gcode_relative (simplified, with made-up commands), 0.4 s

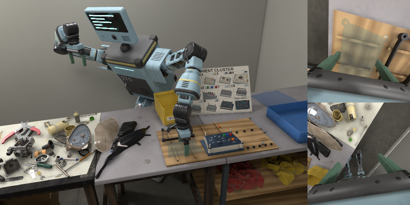R 394 -179 376, 0 0 -100, 0 -100 0, 110. L 413 583 39, -1 1 -100, -71 -70 0, 105. Base. Camera 1243 1065 792, -70 -55 -46, -59 81 -7

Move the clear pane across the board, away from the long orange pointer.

T2 G91 G1 X0.3 Y0.1 Z-6.7 A-0.2 B0.3 C0.1 S95.0
